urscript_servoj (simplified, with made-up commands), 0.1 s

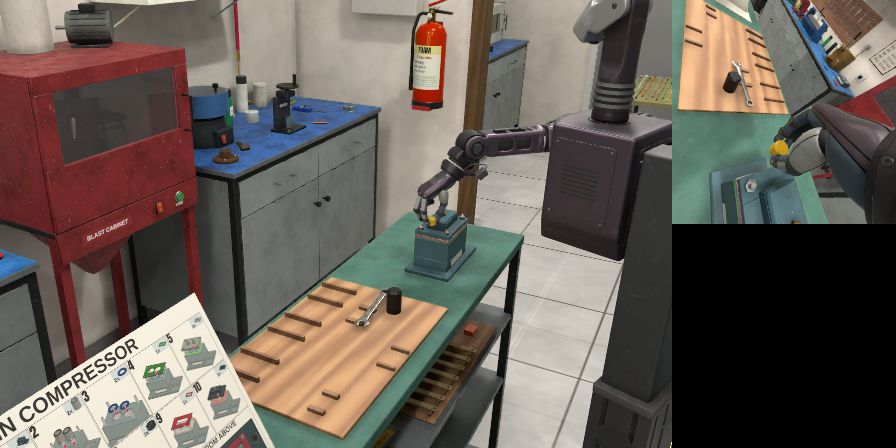R joints 70 48 -81 108 78 -52 -4, 479 -73 156, 0 0 -100, 47 88 0, 14, tips 12 26 104, 20 52 106, 5 53 105, -9 36 47, -18 35 43. Torso joints 772. Base. Camera -451 1106 775, 67 -63 -39, -68 -73 0
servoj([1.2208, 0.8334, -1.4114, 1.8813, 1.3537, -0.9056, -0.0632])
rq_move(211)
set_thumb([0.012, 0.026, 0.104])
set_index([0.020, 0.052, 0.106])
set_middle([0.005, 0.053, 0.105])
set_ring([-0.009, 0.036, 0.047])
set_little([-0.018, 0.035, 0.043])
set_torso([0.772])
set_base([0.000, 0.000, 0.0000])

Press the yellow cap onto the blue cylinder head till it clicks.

servoj([1.2380, 0.9171, -1.3673, 1.7933, 1.5278, -0.9315, -0.2810])
rq_move(255)
set_thumb([0.013, 0.039, 0.100])
set_index([0.019, 0.045, 0.103])
set_middle([0.005, 0.048, 0.103])
set_ring([-0.009, 0.036, 0.046])
set_little([-0.018, 0.034, 0.043])
set_base([0.000, 0.000, -0.0001])
